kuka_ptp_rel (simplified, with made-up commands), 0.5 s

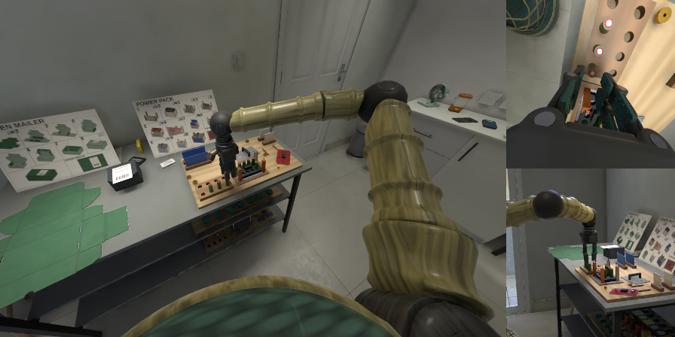R joints 108 37 72 112 100 78 -31, 675 -70 108, 0 0 -100, 98 22 0, 30. Torso joints 563. Camera 130 -24 618, 71 -21 -67, -28 -96 0

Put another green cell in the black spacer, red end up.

PTP_REL {A1 -1.56, A2 -0.22, A3 -1.42, A4 0.16, A5 -2.01, A6 -1.89, A7 0.49}
